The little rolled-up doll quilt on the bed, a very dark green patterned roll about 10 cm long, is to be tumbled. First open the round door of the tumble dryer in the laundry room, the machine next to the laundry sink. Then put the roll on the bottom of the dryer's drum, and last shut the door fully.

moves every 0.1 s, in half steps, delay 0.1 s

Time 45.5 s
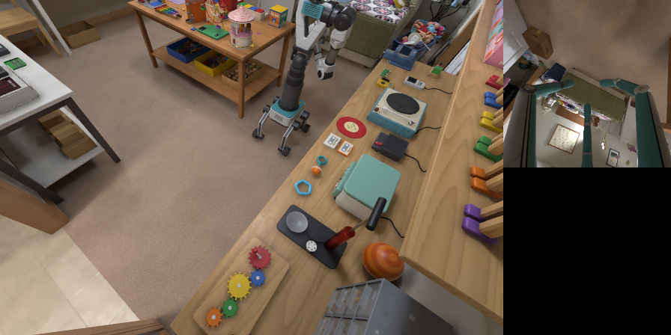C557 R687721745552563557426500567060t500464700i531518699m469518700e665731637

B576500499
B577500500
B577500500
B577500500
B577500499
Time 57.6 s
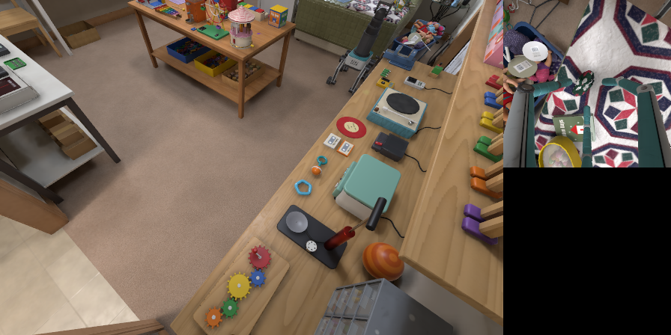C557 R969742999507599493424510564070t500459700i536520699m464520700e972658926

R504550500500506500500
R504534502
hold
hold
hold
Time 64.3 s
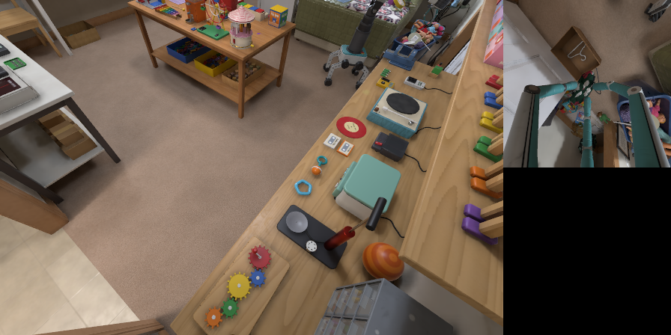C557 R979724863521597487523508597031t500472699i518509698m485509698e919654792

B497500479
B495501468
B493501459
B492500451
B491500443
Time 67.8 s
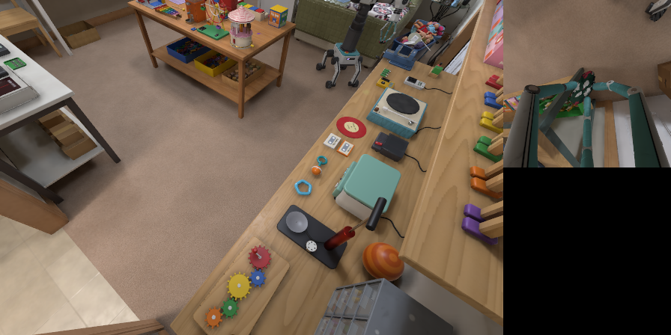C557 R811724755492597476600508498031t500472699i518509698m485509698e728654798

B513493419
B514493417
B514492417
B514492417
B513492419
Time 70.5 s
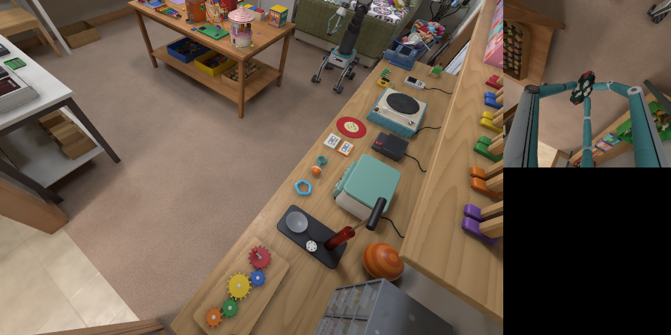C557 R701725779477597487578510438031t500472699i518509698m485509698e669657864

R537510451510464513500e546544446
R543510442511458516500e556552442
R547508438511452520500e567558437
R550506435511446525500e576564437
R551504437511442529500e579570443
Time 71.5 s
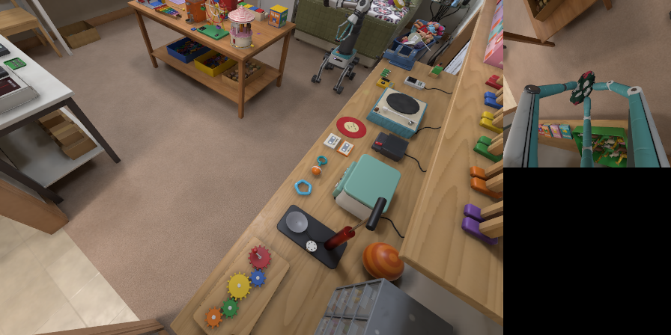C557 R716727755456587477588546507031t500472699i518509698m485509698e698684845

R497492497497456538500e561606544
R490494507494464534500e564612559
R481498518492468534500e562610573
R475500528490472533500e563606586
R471502537490476533500e561600594
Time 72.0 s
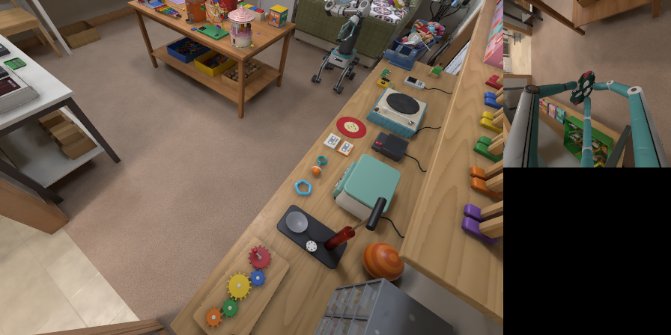C557 R713725754445573460568567530031t500472699i518509698m485509698e711706857

R468504543491482531500e564590598
R468508547490486528500e566580599
R469510550491490526500e568570600
R470512554491494525500e569560598
R471510555492496523500e568550593
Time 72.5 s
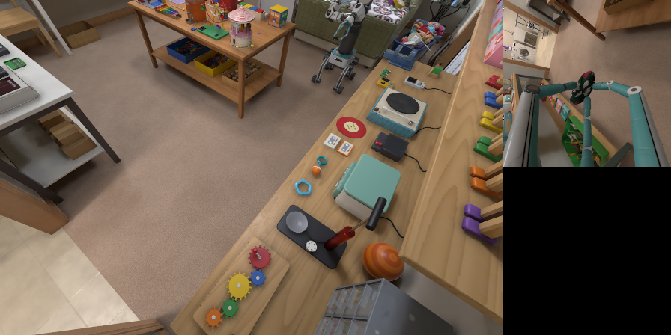C557 R706726762438559448550580532031t500472699i518509698m485509698e725723878

R474512554492498518500e566542588
R479512554493500516500e562534582
R481512553494502515500e559526576
R483510549494502515500e554520567
R487508545494502513500e546514559
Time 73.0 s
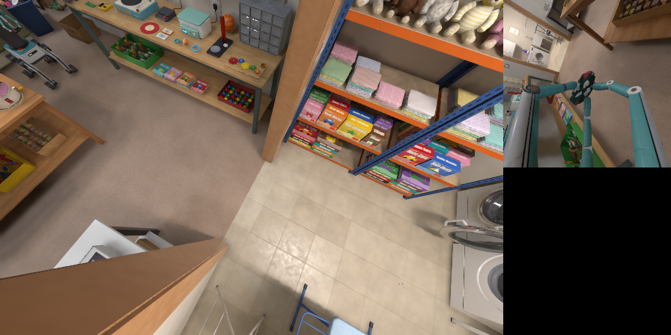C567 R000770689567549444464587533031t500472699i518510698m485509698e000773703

R464508482490502493500e444510529
R470506487e454506524
R475504490495502497500e468504519
R483502493497502498500e478502514
hold
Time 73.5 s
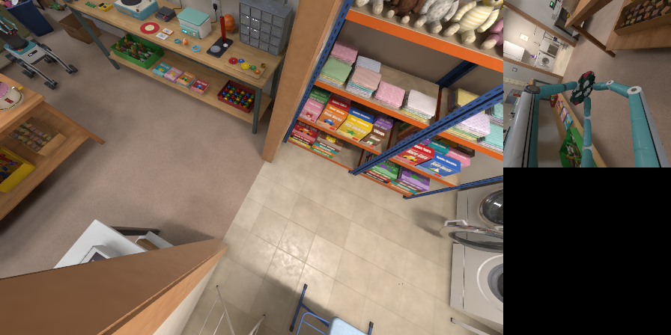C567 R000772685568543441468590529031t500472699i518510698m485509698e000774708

hold
hold
hold
B501500500
B505500500
B511500500
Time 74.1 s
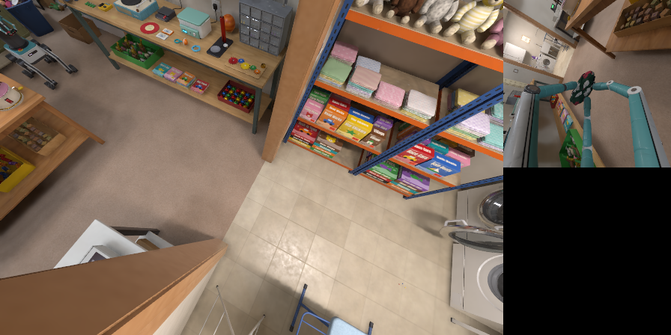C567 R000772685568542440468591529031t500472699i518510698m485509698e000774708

B518500500
B524500499
B529500499
B535500500
B540500500
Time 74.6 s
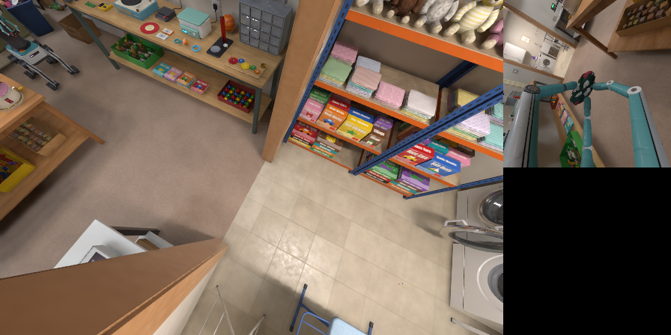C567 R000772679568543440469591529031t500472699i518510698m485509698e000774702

B545500499
B550500499
B554500500
B558499500
B562499499
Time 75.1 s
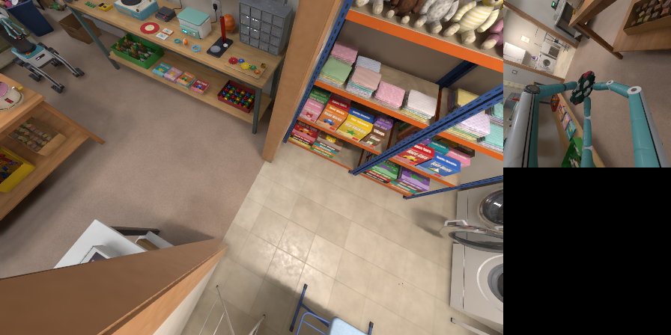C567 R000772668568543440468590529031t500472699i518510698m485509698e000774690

B566500499
B568500499
B570500499
B572500499
B574500499
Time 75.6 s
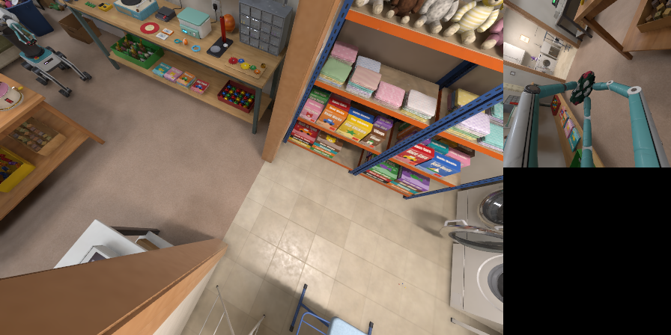C567 R014772651568543440469591529031t500472699i518510698m485509698e000774674

B576500499
B576499499
B576499499
B575500499
B575500499
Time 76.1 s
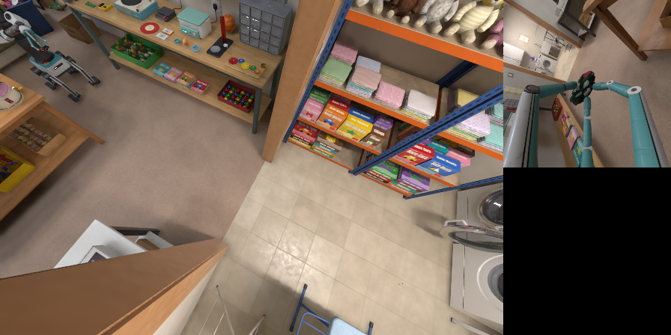C567 R049772632567543440469590529031t500472699i518510698m485509698e000774655

B573500500
B572500500
B569500499
B566500499
B563500499
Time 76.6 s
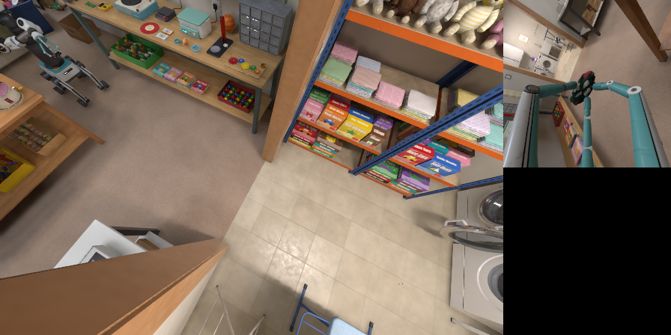C567 R083772614567543439469590529031t500472699i518510698m485509698e000774638

B560500499
B556499499
Rt500520494i500489498m505486496 B551499500
B546500500
B541500500
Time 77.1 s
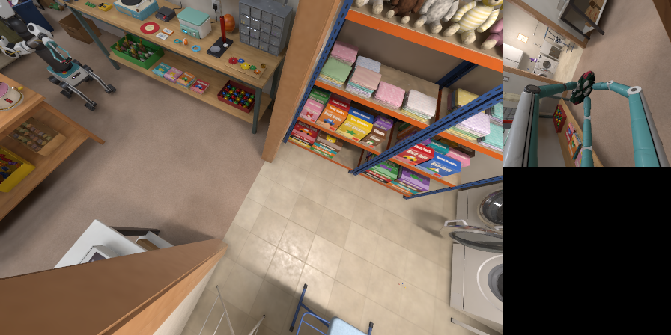C567 R109772600567543439469590529031t500472699i518510698m485509698e000774625

B536500499
Ri497490498m507485496 B531500499
Rt500517495i495501500m515482493 B526500500
Rt500506500i482501496m518498495 B520500500
Rt500504501i482499496 B513500500
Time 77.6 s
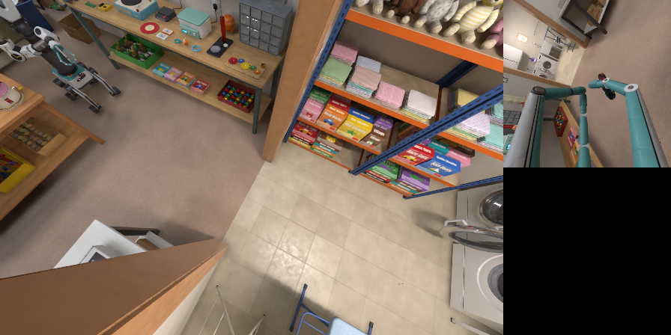C567 R125772592567543439469590529009t500492693i515501696m491496694e000774617

Rt500490506i502506504m498509505 B496500500
Rt500492506i505504506m498506505
Rt500495504i503502504m498504504
Rt500502501i498499501m502499501
Rt500505500i495497500m504498500
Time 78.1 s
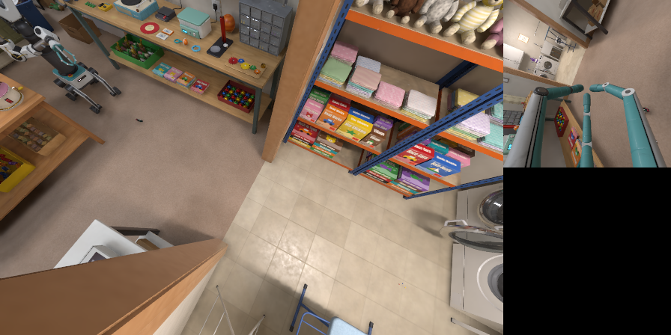C567 R124772592567543439469590529011t500486699i510506699m491505700e000774618

Rt500505500m504498500
Rt500505500i496498500m504498500
Rt500505500i495498500
Rt500505500i496498500m503499500
Rt500502500i498499499m502499499
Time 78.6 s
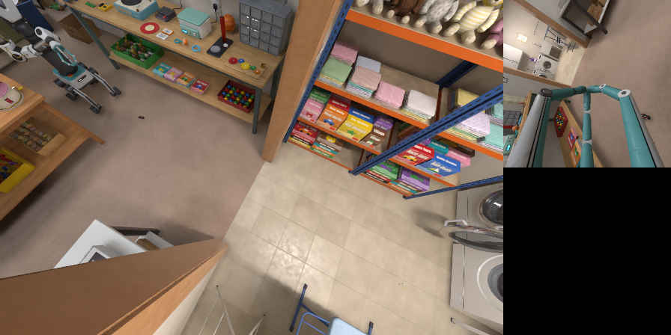C567 R124772592567543439469591529000t500493700i505503700m495503700e000774618

Rt500508497i489494495m511494495
Rt500514494i481489491m519489491
Rt500518492i477486488m524486488
hold
Rt500516493i478487489m522487489
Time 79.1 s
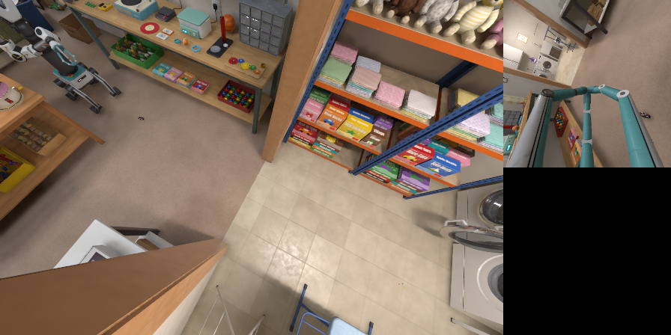C567 R124772592567543439469591529000t500496699i504502700m496502700e000774618

Rt500513494i481488490m520489490
Rt500505498i491494496m509495496
Rt500502499i495496498m506497498
B501500500
B507503500
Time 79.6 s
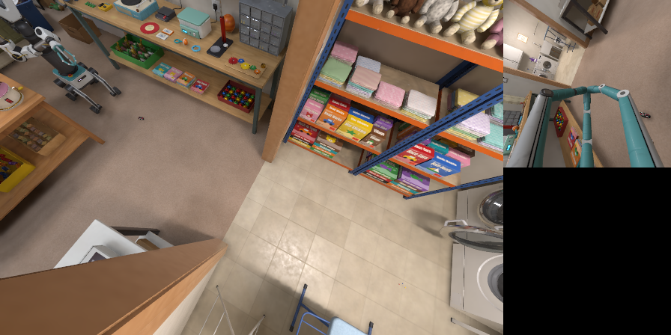C567 R124772592567542439469591529000t500494699i505502700m496502700e000774618

B519507501
B534512501
B546516501
Ri495496497m506497497 B554519501
B557520502
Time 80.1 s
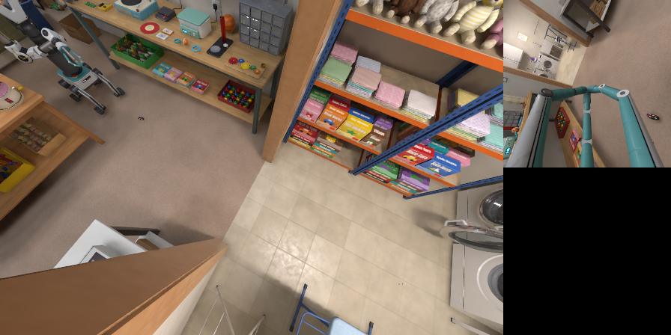C567 R144772590567542439469591529000t500494699i505502700m496502700e015774615

B556519502
Rm506497498 B551517501
B543514501
B531510501
B517506501
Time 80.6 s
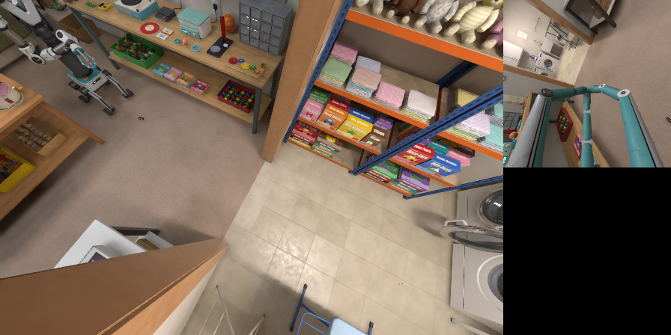C567 R171772587567543440468590529000t500494699i505502700m496502700e041774611

hold
hold
hold
hold
hold
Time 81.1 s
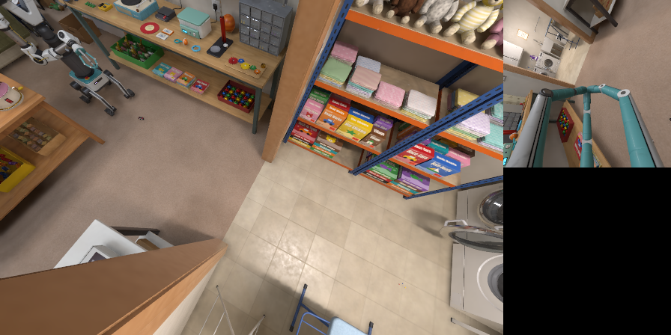C567 R172772586568543440469590529000t500494699i505502700m496502700e042774611

hold
R501500503
R501510503e501510496
R498522503e502522494
R498538503e503536492
